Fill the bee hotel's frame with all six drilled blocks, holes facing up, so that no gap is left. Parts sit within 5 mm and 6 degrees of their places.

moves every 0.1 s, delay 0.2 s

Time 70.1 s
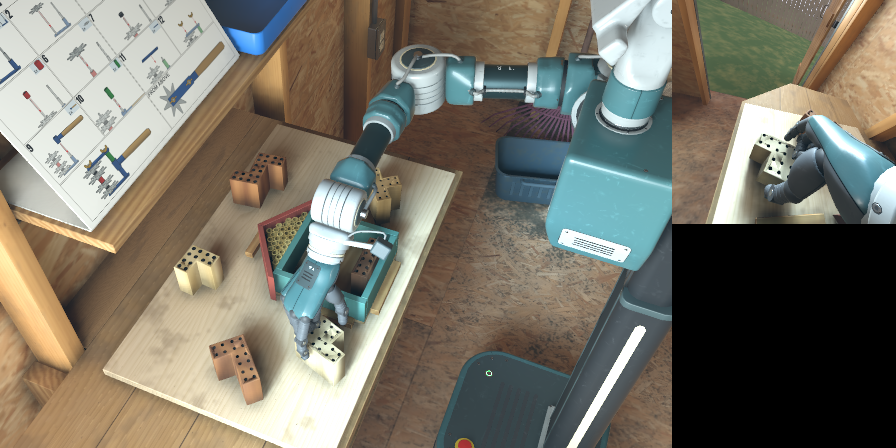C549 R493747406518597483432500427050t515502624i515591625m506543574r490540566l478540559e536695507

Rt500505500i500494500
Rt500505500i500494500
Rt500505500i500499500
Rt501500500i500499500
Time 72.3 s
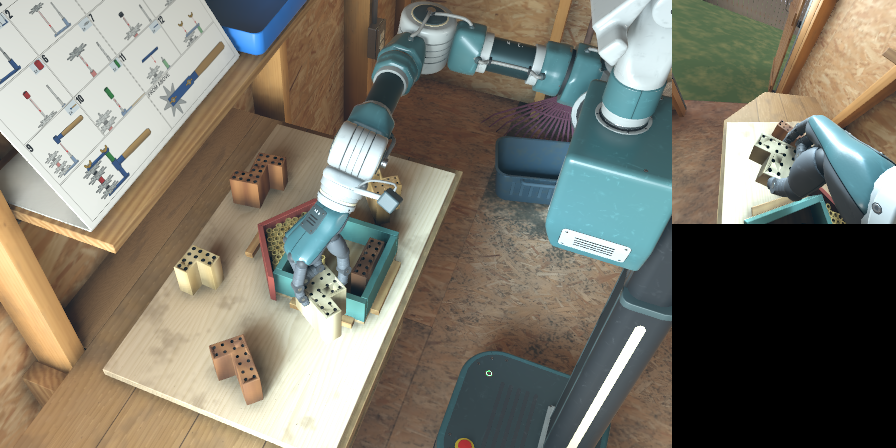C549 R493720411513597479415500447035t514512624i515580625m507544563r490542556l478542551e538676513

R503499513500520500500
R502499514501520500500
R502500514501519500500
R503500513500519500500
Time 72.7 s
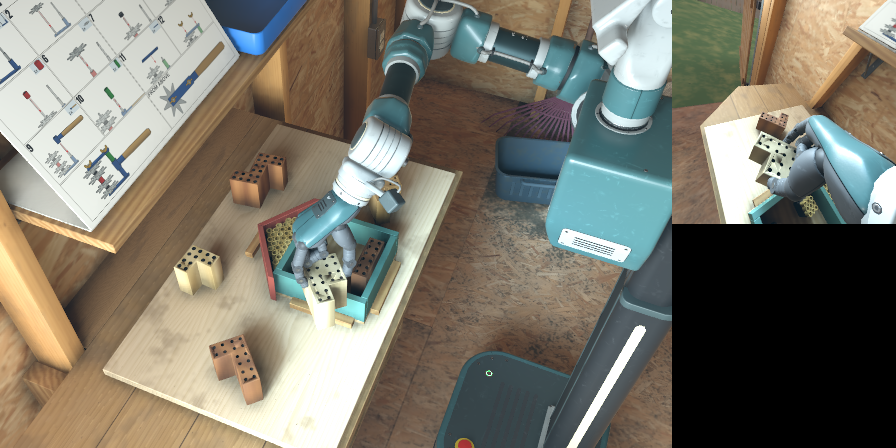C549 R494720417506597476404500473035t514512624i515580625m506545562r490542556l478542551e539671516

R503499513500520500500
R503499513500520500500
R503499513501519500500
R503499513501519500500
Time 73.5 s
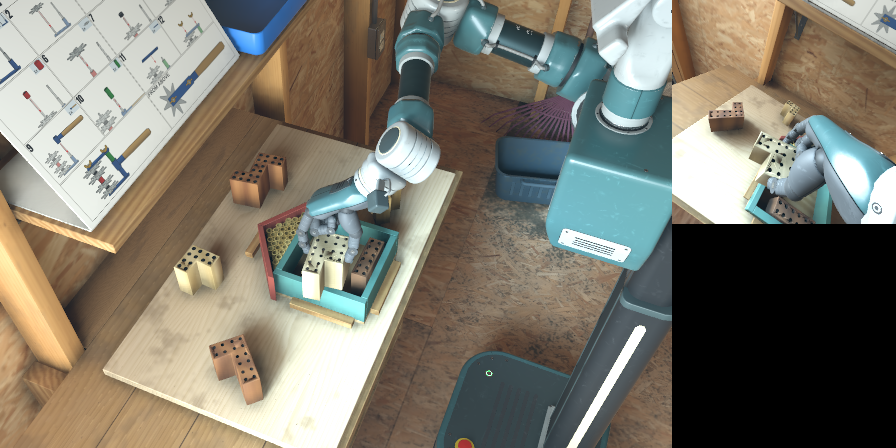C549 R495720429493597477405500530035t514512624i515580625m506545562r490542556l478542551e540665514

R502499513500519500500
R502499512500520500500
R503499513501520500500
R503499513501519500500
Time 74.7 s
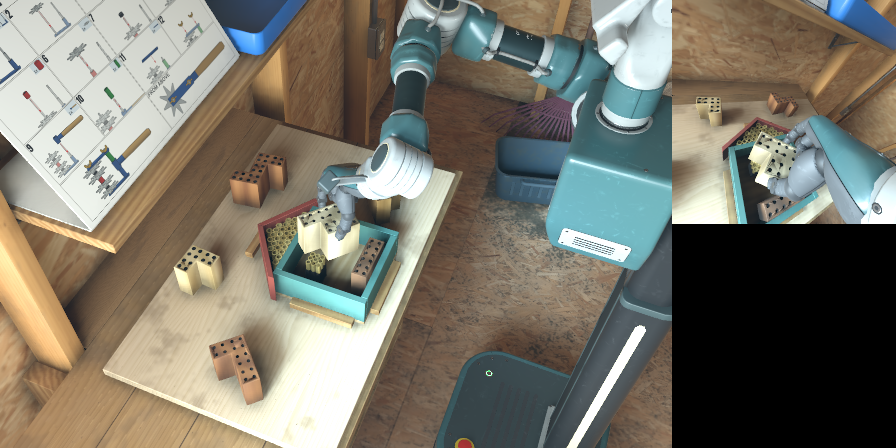C549 R496720446478597491461500592035t514512624i515580625m506545562r490542556l478542551e539664506

R502499512501519500500t504533492r500501500
R502499512500519500500
R502500513500519500500
R502499513500519500500e499502499
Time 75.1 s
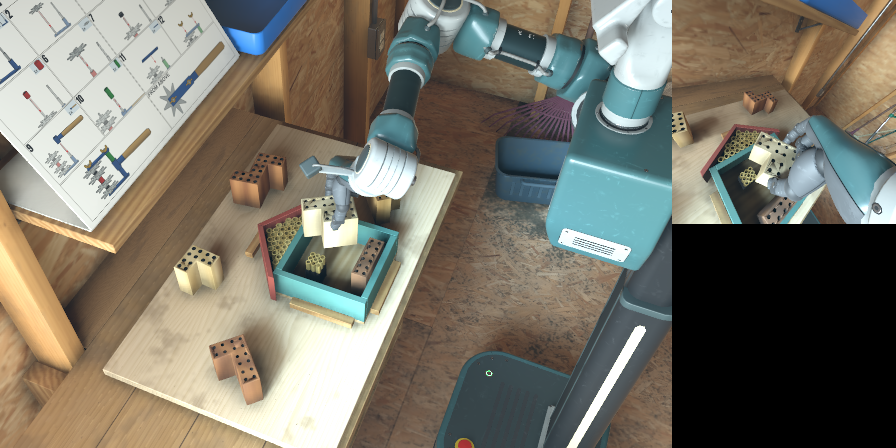C549 R497720452476597497489500599035t514513624i515580625m506545562r490543556l478542551e539661504

R502499512500519500500e501495497
R502499511500518500500e501494496
R502501510501516500500e501496497
R502503508500513500500e500498498
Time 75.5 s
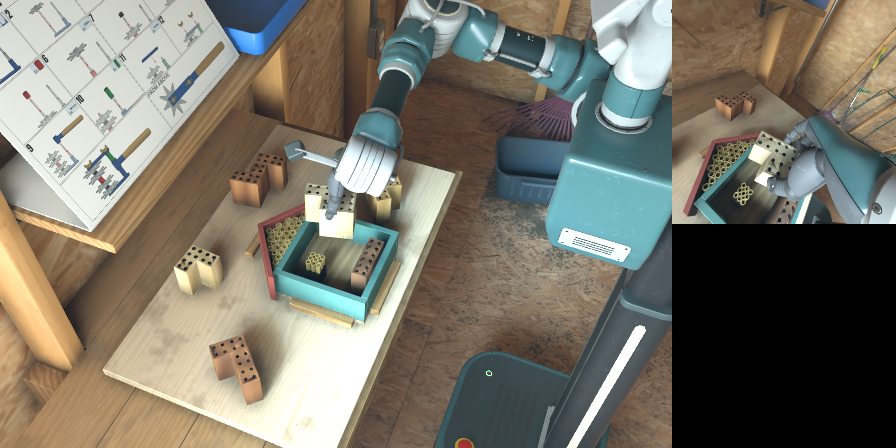C549 R497720458477597504517500599035t516513624i515580625m506545562r490543556l478542551e539662503

R501504506500510500500e500500499
R501504504500506500500
R501504502500503500500
R502503501t501532493
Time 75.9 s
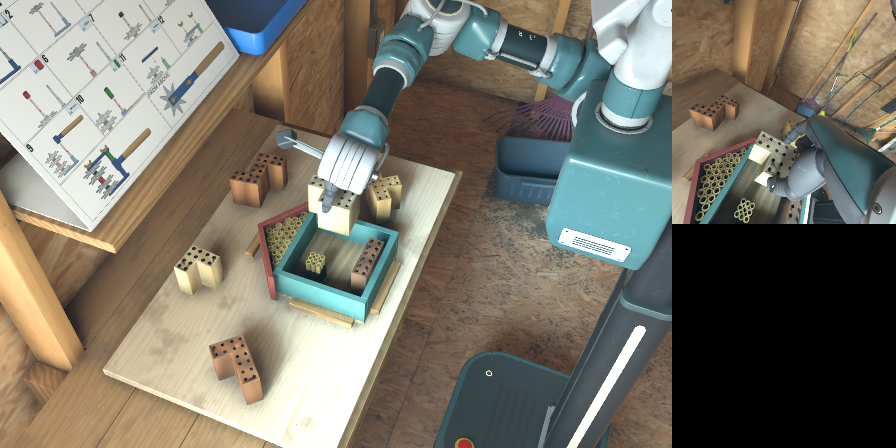C549 R497722462478597509536500593035t516513624i515580625m506545562r490543556l478542551e539660502

hold
hold
hold
hold
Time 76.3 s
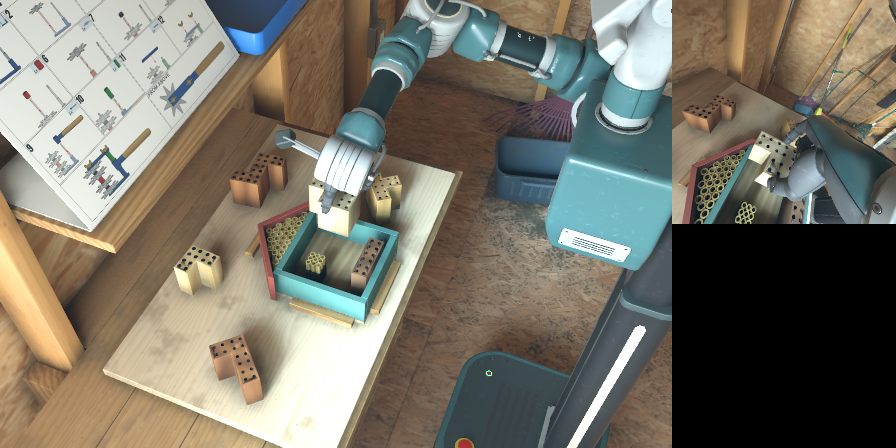C549 R497723463478597509539500592035t515513624i515580625m506545562r490543556l478542551e539661503

hold
R501504499500501500500
R501510499
R501515499500500499500
R501516499499500499500e495516500
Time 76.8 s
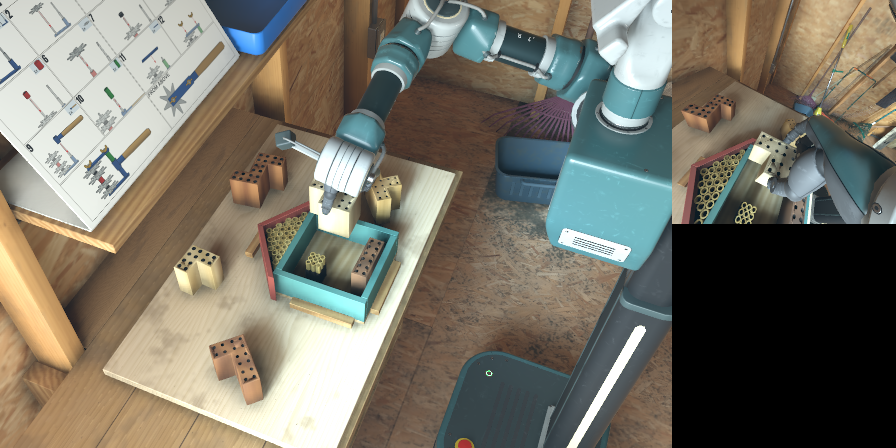C549 R497724463478597509539500592035t515513624i515580625m506545562r490543556l478542551e538662503

R501515499e496517503
R501514500e496517502
R501515501
R501518501
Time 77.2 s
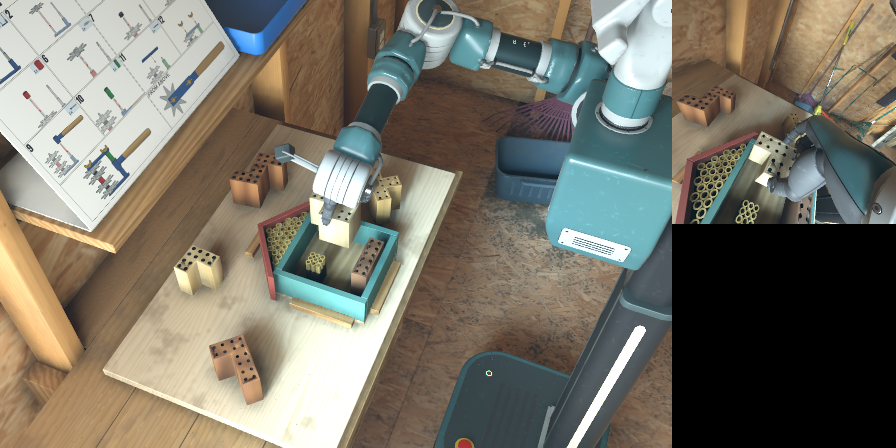C549 R497731462479597508539501592035t515513624i515580625m506545562r490543556l478542551e537667503

R501522502e497519502
R501523502e497525504
R501520502e498520503
R501514501e498513499
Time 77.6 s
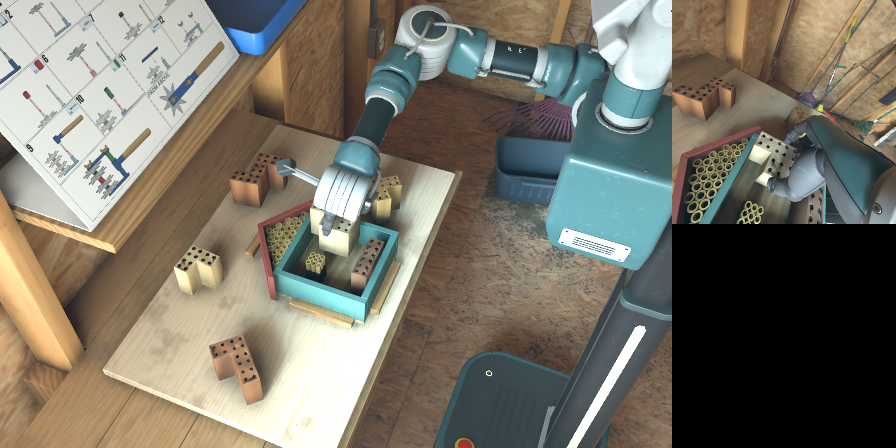C549 R497740463479597508539501592035t515513624i515580625m506545562r490543556l478542551e536674504

R501507500e499510500
R501503500e499509500
Re500506502
hold
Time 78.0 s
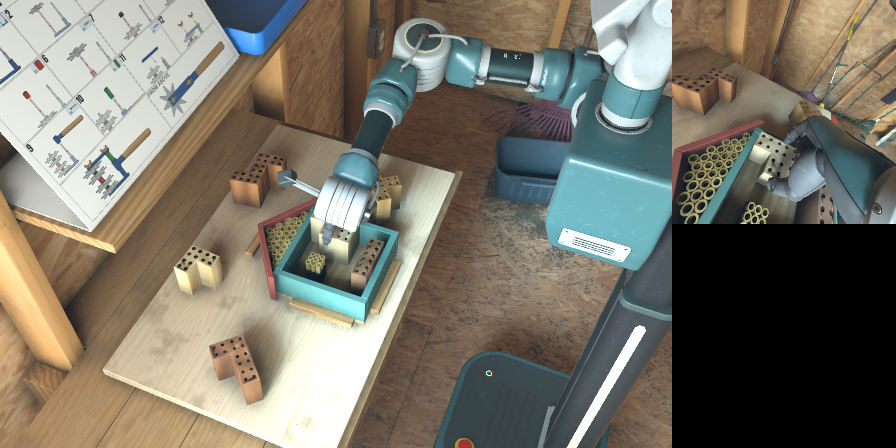C549 R497745463479597508539501592035t515513624i515580625m506545562r490543556l478542551e535680505

hold
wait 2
Rt501517498i502483498
Rt499500500i500499500
Rt500499500i500501500
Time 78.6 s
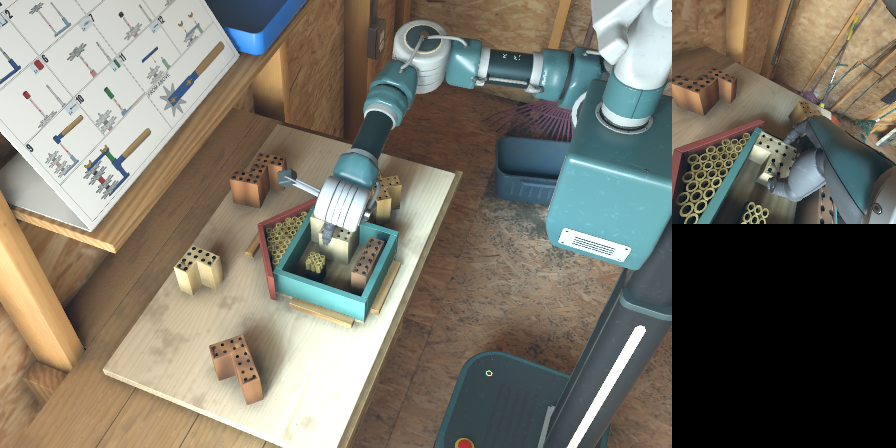C549 R497745464479597508539501592035t515513624i515580625m506545562r490543556l478542551e535682505

Rt500499500i500502500
Rt500499500i500502500
Rt500498500i500502500
Rt501491500i500509500m500499504r500498503l501498502
Ri500513500m500498507r500497504l500499503
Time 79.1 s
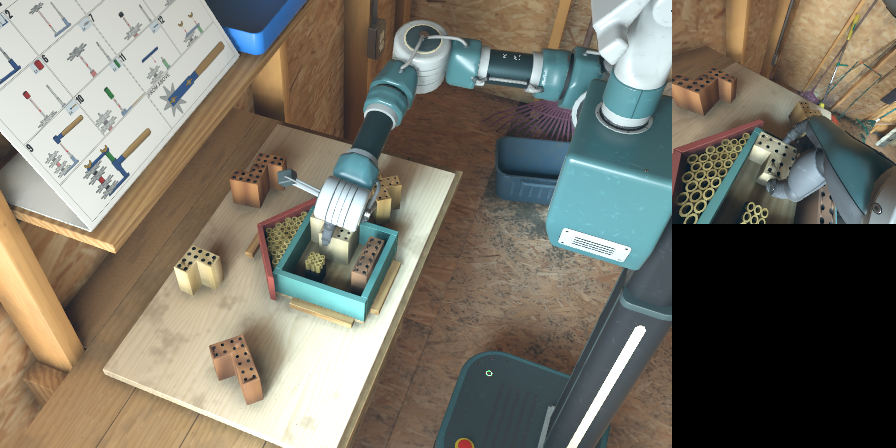C549 R497745464479597508539501592039t514510624i515583625m506545562r490543556l478542551e535682505

Rt500494500i499513500m500499508r500498506l501498505
Ri500503500m500499507l500499504
Ri500497500m500500505
Rt500501500i500495500r500500502l500500502
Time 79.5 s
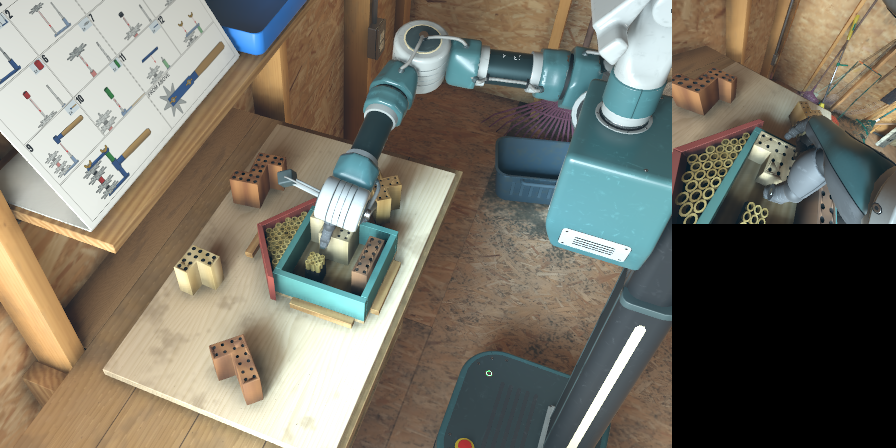C549 R497745464479597508539501592053t515502625i515596625m506544570r490540561l478540555e535682505

Rr500500502
Rr500500502l501500502
R501496499m500500501r500500502
R501490499r500500502
R501479500500499500500l500500501e502481501
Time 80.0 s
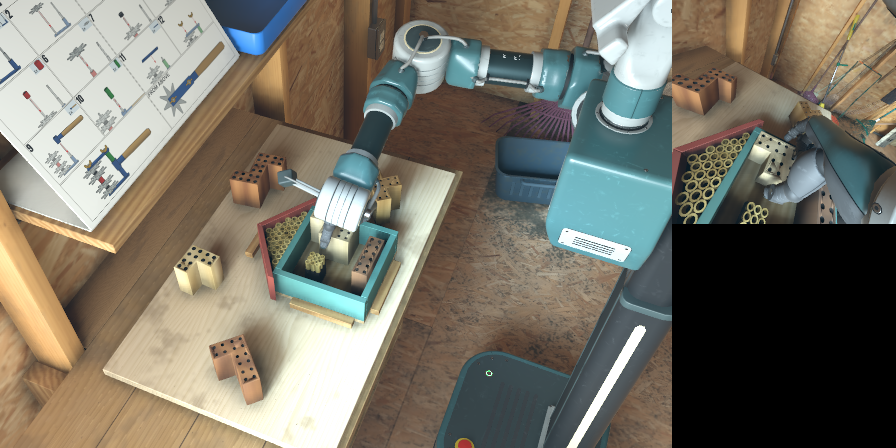C549 R497745464479597508539501592050t515502624i515591625m506544574r490541564l478539558e535682505

R502466502500497500500e504468502
R505466504501492501500e506467506
R507479506501485502500
R508493509501481502500
